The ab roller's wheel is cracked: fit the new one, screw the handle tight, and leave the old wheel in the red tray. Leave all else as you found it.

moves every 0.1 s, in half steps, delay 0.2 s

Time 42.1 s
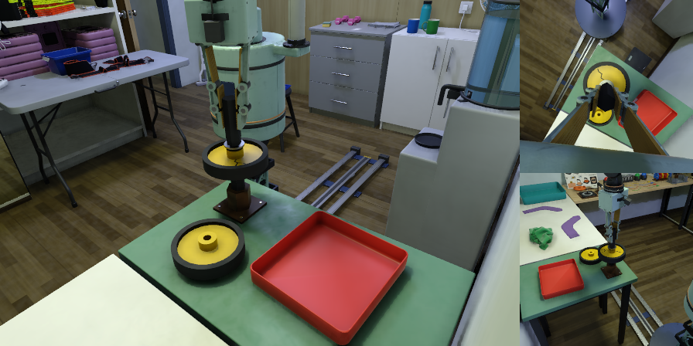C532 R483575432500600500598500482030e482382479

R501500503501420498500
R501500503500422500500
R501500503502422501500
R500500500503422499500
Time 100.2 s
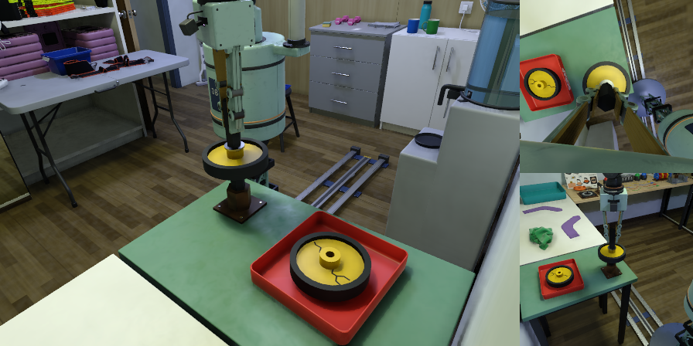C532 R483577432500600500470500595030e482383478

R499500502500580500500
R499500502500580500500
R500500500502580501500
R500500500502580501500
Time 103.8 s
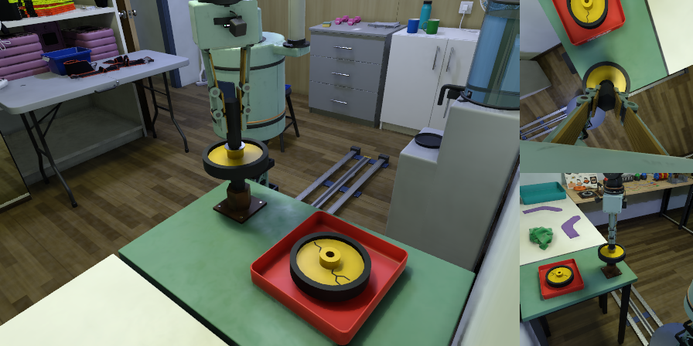C532 R483577432500600500405500470030e482383478

hold
R500500500500496500500
R500500500500470500500
R500500500500438500500
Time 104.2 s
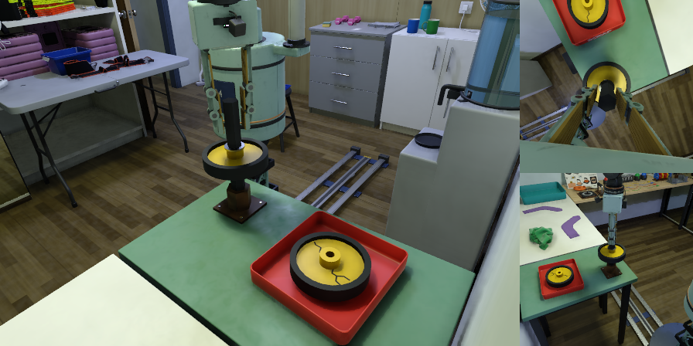C532 R483577432500600500405500469047e482383478

R500500500500422500500
R500500500500420500500
R500500500500420500500
R500500500500422500500
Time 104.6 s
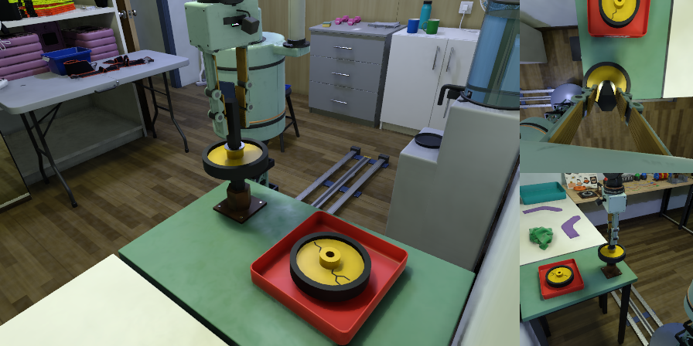C532 R483577432500600500429500430047e482383478

R500500500500422500500
R500500500500422500500
R500500500500422500500
R500500500500422500500
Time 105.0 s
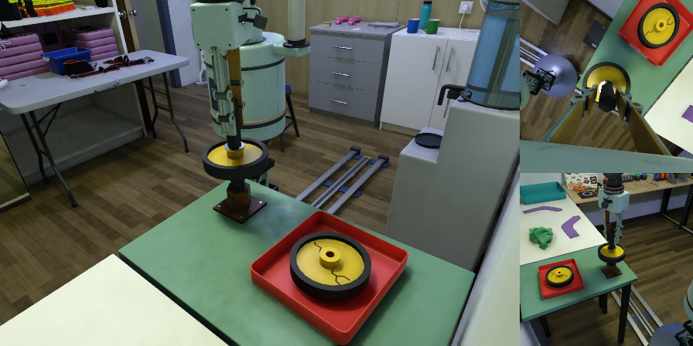C532 R483577432500600500489500401047e482383478

R500500500500422500500
R500500500500420500500
R500500500500420500500
R500500500500422500500
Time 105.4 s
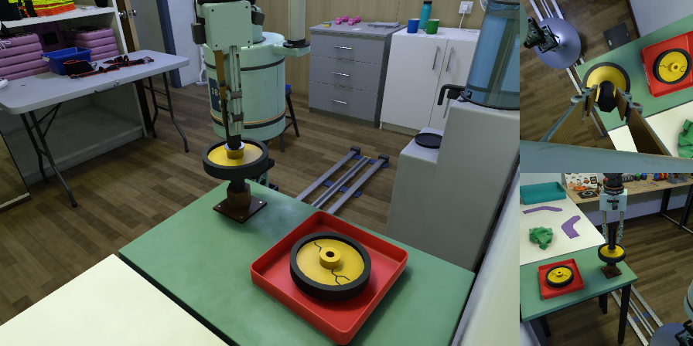C532 R483577432500600500548500412047e482383478

R500500500500422500500
R500500500500422500500
R500500500500422500500
R500500500500420500500
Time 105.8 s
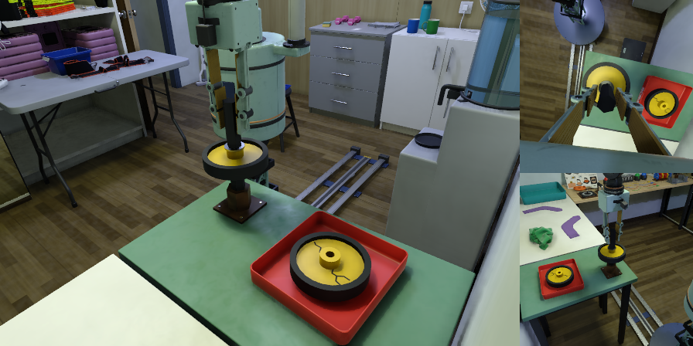C532 R483577432500600500589500455047e482383478

R500500500500420500500
R500500500500422500500
R500500500500422500500
R500500500500422500500
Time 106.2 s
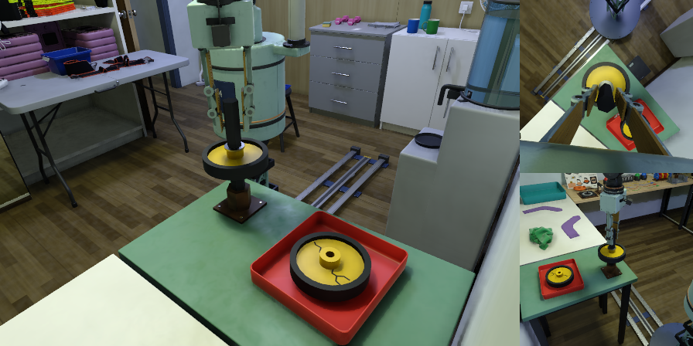C532 R483577432500600500599500515047e482384478

R500500500500422500500
R500500500500420500500
R500500500500420500500
R500500500500422500500
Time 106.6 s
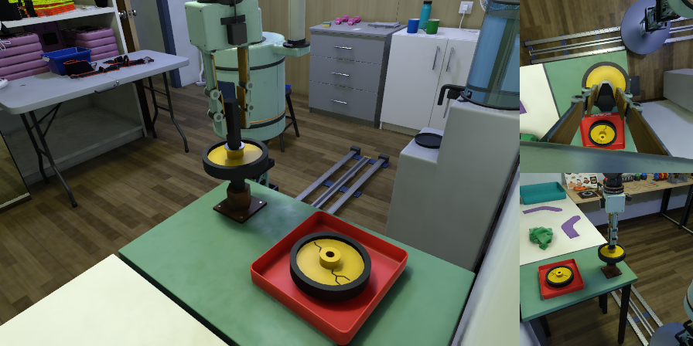C532 R483577432500600500573500569047e482384478

R500500500500422500500
R500500500500436500500
R500500500500468500500
hold
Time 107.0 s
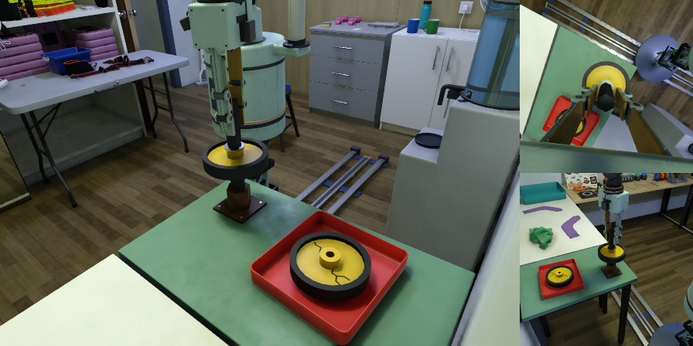C532 R483577432500600500529500596047e482384478

hold
R500500500500502500460
R500500500500500500460
R500500500500500500460
R500500500500500500460
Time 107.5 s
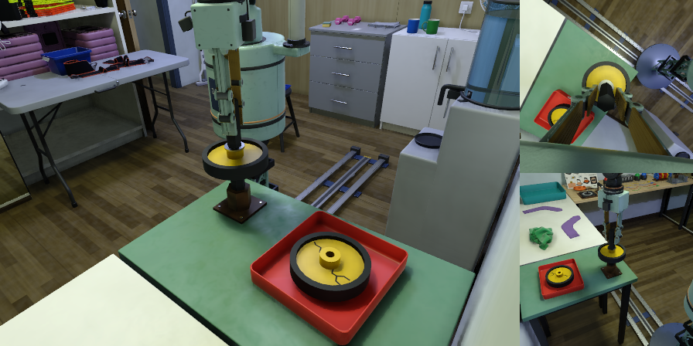C532 R483577432500600500521500598046e482384478

hold
hold
R500500500500504500500
R500500500500532500500
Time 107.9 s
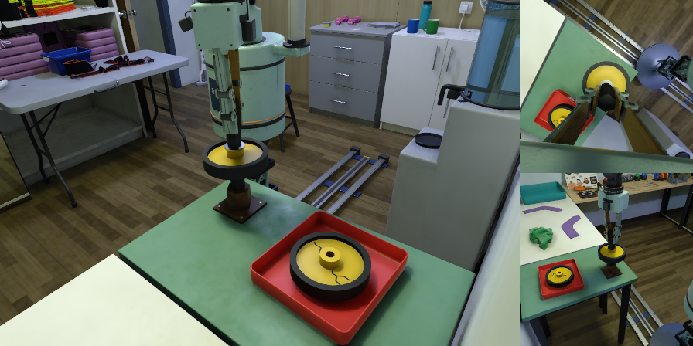C532 R483577432500600500521500598030e482384478

R500500500500562500500
R499500502500576500500
R499500502499580502500
R499500502499580502500
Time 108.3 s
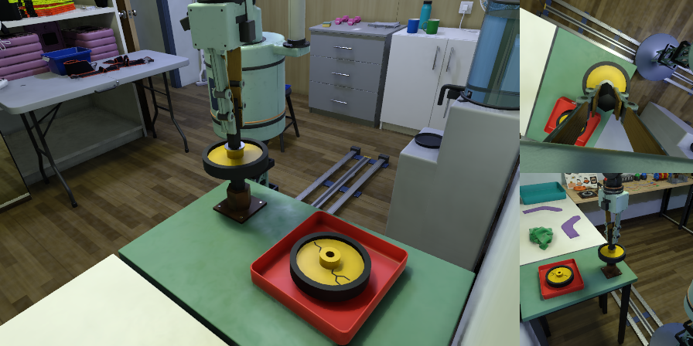C532 R483577432500600500551500586030e482384478

R500500500500580500500
R500500500500578500500
R500500500502578501500
R500500500502578501500
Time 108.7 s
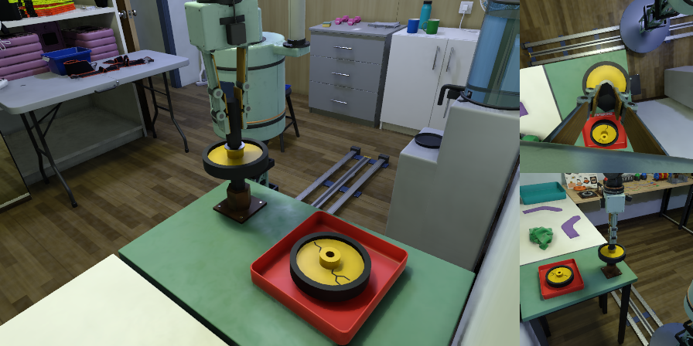C532 R483577432501600500588500548030e482383478

R499500502502580501500
R499500502502580501500
R500500500502578501500
R502500501502578501500
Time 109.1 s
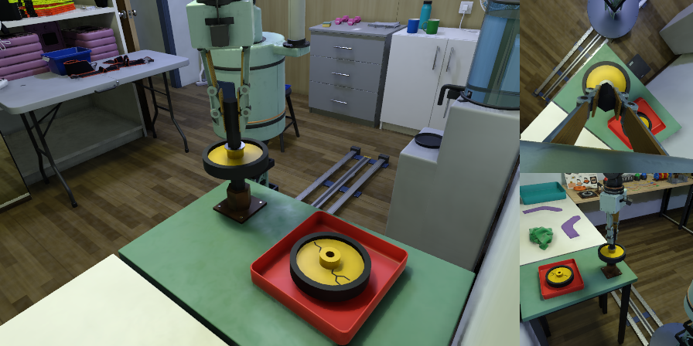C532 R483577432501600499598499481030e482383478

R502500501502580501500
R499500502502580501500
R499500502503580499500
R500500500503580499500
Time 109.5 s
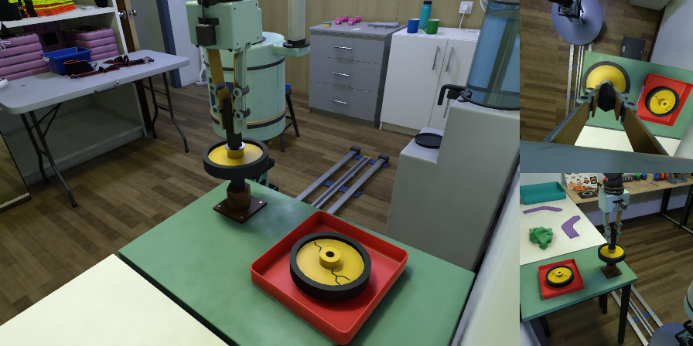C532 R483577432500600499575499434030e482383478

R502500501503580499500
R502500501503578499500
R499500502503578499500
R500500500503580499500
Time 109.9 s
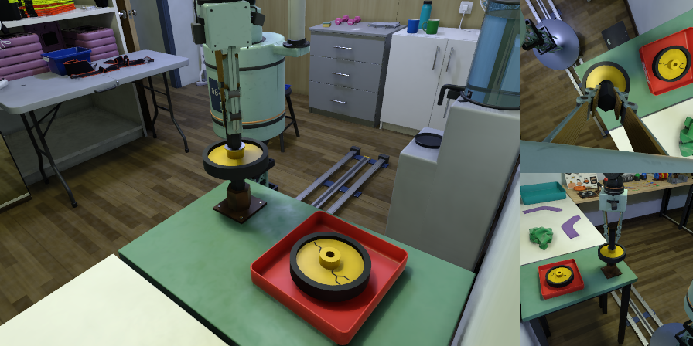C532 R483577432500600499516499401030e482383478

R502500501503580499500
R502500501503570499500
R502500501501550498500
R500500500501538498500
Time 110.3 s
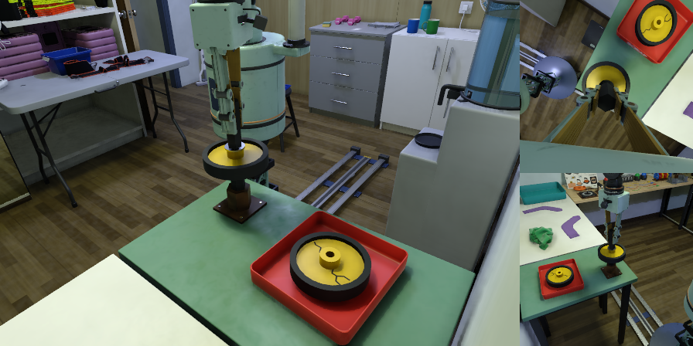C532 R483577432499600499457499410030e483384478

R500500500503534499500
R500500500503532499500
R502500501501534498500
R502500501501530498500
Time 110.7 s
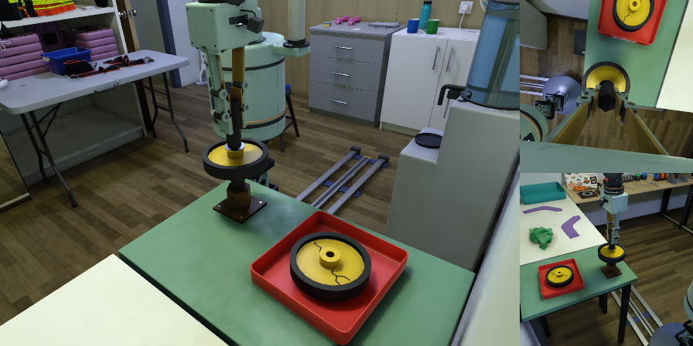C532 R483577432499600499433499426030e482384478

R502500501501520498500
R502500501501514498500
R502500501501514498500
R502500501501516498500
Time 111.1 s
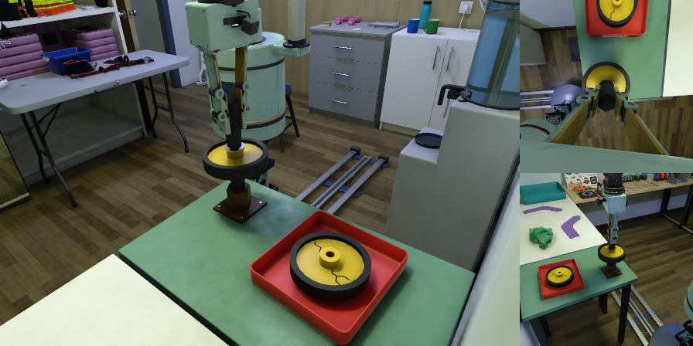C532 R483577432500600499421499438030e482384478

R500500500500498500500
hold
hold
hold
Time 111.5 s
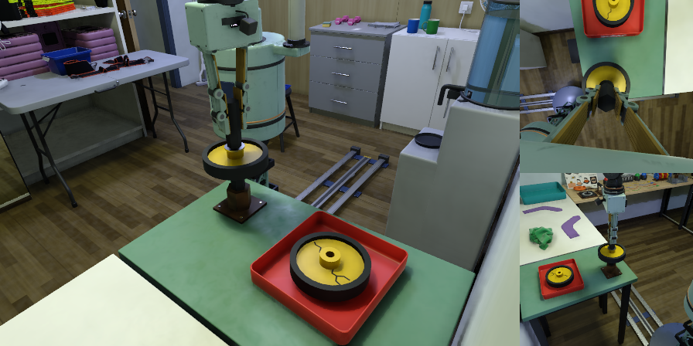C532 R483577432500600499420499440031e482384478

hold
R500500500502500501540
R500500500502500501540
R499500502503500499540
R499496502500500500540
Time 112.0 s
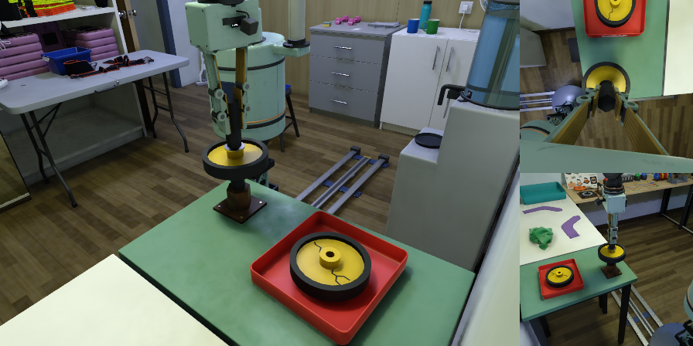C532 R483577432500600500421500439031e482384478

R501478503500500500540
R502454501500500500540
R500420500500500500540
R501402498500502500540
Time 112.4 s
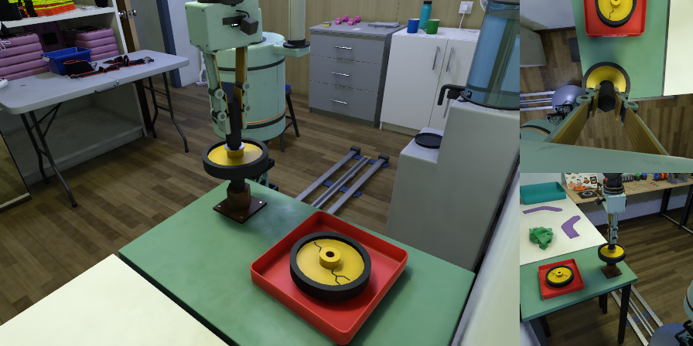C532 R483574432500600500421500439032e482382480

R501418479503502499540
R501434456503500499540
R501454438502500501540
R502474432
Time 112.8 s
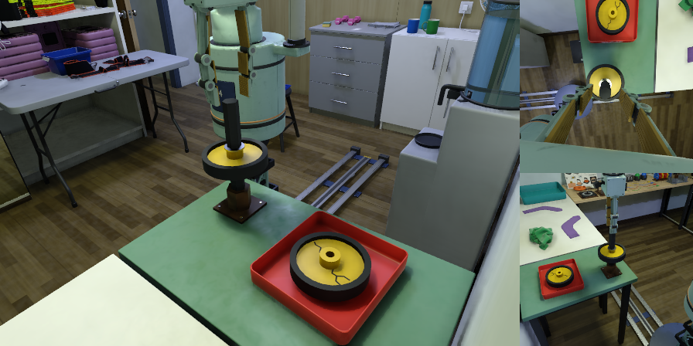C532 R483555428500600500421500439084e482373495

R503490439
R500496458
R500496478
hold
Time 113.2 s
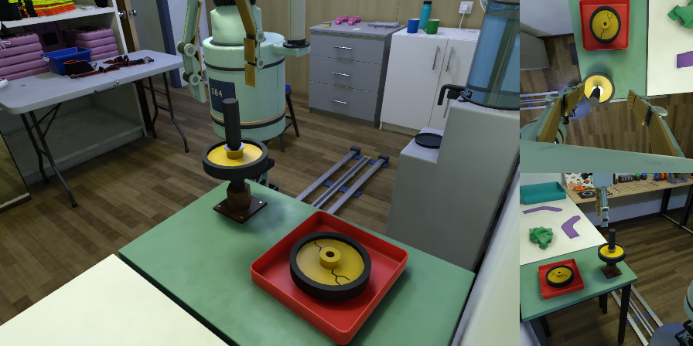C532 R484551416500600501421500439110e482376490

hold
hold
hold
hold
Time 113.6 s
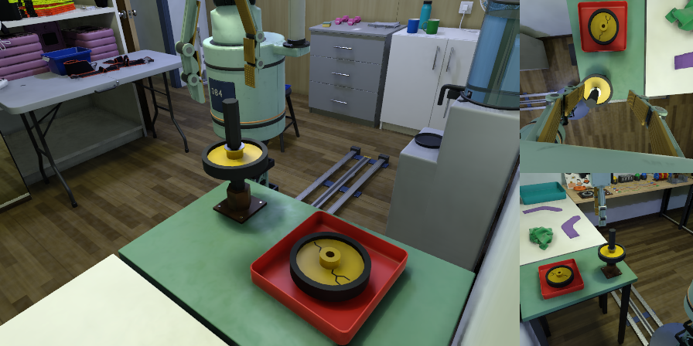C532 R484551415500600500421500439110e482376490

hold
hold
hold
hold
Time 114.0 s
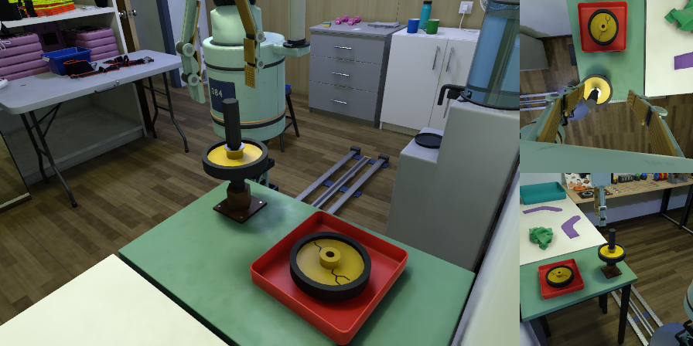C532 R484551415500600500421500439110e482376490

hold
hold
hold
hold
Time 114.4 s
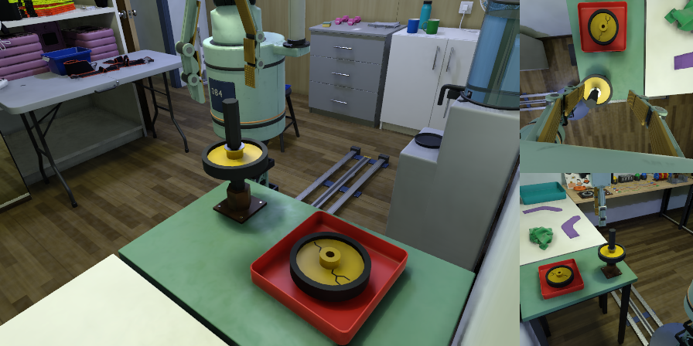C532 R484551415500600500421500439110e482376490

done
